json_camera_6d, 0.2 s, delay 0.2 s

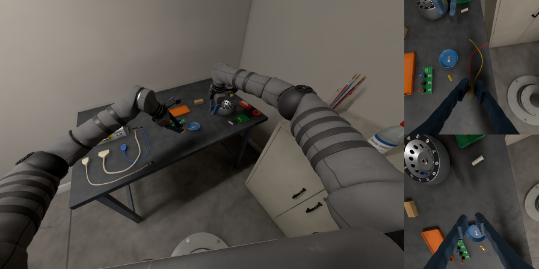R 66 -142 813, -9 52 85, 33 82 -47, 15. L -115 -32 691, 40 38 84, 26 83 -50, 12. Camera 626, 0 -68 -73
{"right": {"position": [0.066, -0.142, 0.813], "rotation": [0.941, -0.237, 0.241, 0.327, 0.818, -0.473], "gripper": 0.015}, "left": {"position": [-0.115, -0.032, 0.691], "rotation": [0.881, -0.413, -0.233, 0.257, 0.829, -0.497], "gripper": 0.012}}

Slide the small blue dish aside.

{"right": {"position": [0.045, -0.129, 0.823], "rotation": [0.941, -0.237, 0.241, 0.327, 0.817, -0.474], "gripper": 0.015}, "left": {"position": [-0.148, -0.033, 0.594], "rotation": [0.592, -0.279, -0.756, 0.135, 0.959, -0.248], "gripper": 0.000}}
